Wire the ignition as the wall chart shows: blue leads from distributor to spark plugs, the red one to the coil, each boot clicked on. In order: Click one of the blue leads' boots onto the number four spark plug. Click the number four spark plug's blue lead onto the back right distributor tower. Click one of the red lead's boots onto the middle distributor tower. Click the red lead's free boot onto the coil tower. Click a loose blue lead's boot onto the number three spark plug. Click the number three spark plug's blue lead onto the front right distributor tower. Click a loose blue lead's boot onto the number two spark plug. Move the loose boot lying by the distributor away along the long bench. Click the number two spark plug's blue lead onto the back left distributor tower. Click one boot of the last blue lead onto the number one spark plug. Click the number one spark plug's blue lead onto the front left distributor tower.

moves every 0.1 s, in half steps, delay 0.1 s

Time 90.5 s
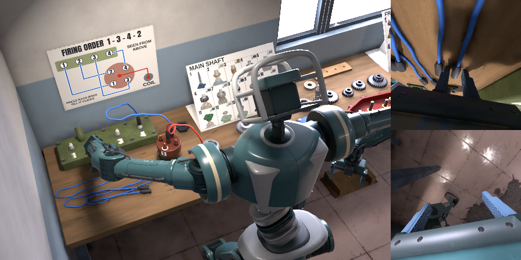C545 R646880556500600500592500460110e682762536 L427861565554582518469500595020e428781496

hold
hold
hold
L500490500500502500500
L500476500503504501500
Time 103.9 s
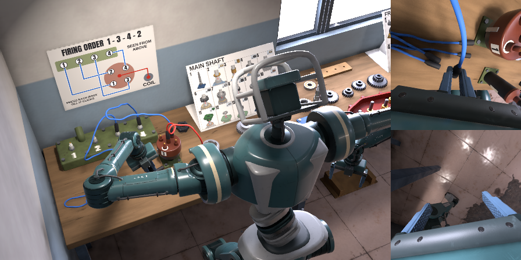C545 R646880555500600500592500460110e682762536 L452840543525595519588469536016e424769461

L532468527541532516500
L532466531541534516500
L529466535541534516500
L527470535541534516500
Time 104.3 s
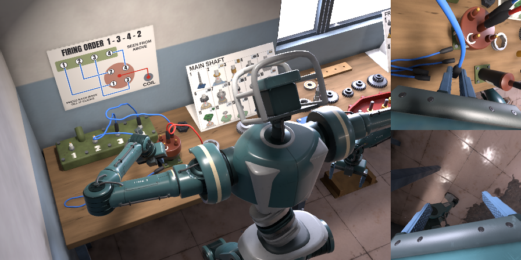C545 R646880555500600500592500460110e682762536 L460832550521587544597476500016e426769455

L529472536541534516500
L530470538541532516500
L529474543537528515500
L529478547532524512500
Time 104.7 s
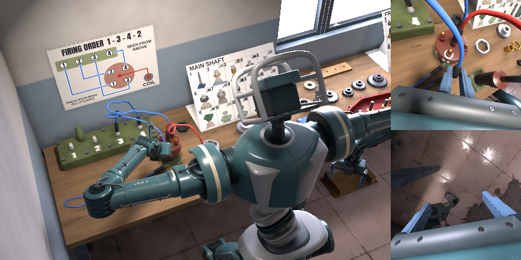C545 R646880555500600500592500460110e682762536 L466826558525573564595492471016e426770455

L522484541520516508500
L516490528510508503500e491494530
L507496515504504501500e497494516
L502498506
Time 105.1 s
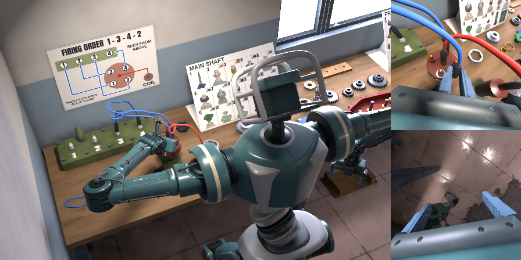C545 R646880556500600500592500460110e682762536 L471823565529566570592501461016e424769461

hold
hold
hold
L502500506
L505502513
